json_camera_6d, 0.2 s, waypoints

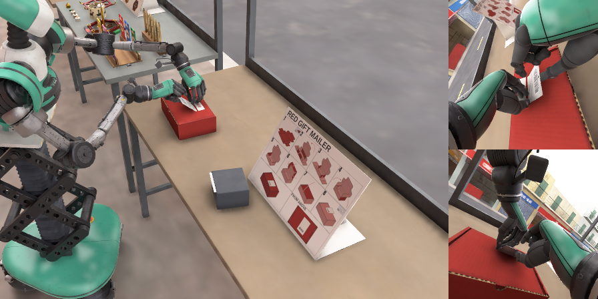R -172 -214 1880, 66 40 64, 69 -67 -29, 12, tips 15 28 124, 15 65 125, 7 43 74, -10 41 66, -21 39 60. L -134 -206 1942, 3 79 62, -68 -43 59, 7, tips 15 -36 124, 21 -57 125, 4 -58 125, -12 -59 122, -28 -61 109. Base. Camera 1111, 0 -79 -61
{"right": {"position": [-0.172, -0.214, 1.880], "rotation": [-0.312, -0.631, 0.710, 0.685, -0.667, -0.292], "gripper": 0.012, "thumb": [0.015, 0.028, 0.124], "index": [0.015, 0.065, 0.125], "middle": [0.007, 0.043, 0.074], "ring": [-0.010, 0.041, 0.066], "little": [-0.021, 0.039, 0.060]}, "left": {"position": [-0.134, -0.206, 1.942], "rotation": [-0.731, 0.440, -0.522, -0.682, -0.431, 0.591], "gripper": 0.007, "thumb": [0.015, -0.036, 0.124], "index": [0.021, -0.057, 0.125], "middle": [0.004, -0.058, 0.125], "ring": [-0.012, -0.059, 0.122], "little": [-0.028, -0.061, 0.109]}, "base": [0.000, 0.000, 0.000]}

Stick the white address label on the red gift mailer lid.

{"right": {"position": [-0.172, -0.214, 1.880], "rotation": [-0.313, -0.632, 0.710, 0.687, -0.666, -0.291], "gripper": 0.009, "thumb": [0.013, 0.030, 0.124], "index": [0.015, 0.065, 0.125], "middle": [0.006, 0.044, 0.074], "ring": [-0.010, 0.041, 0.066], "little": [-0.021, 0.039, 0.060]}, "left": {"position": [-0.135, -0.199, 1.949], "rotation": [-0.731, 0.439, -0.522, -0.682, -0.440, 0.584], "gripper": 0.009, "thumb": [0.015, -0.035, 0.125], "index": [0.021, -0.062, 0.126], "middle": [0.004, -0.058, 0.126], "ring": [-0.012, -0.059, 0.122], "little": [-0.028, -0.061, 0.109]}, "base": [0.000, 0.000, 0.000]}
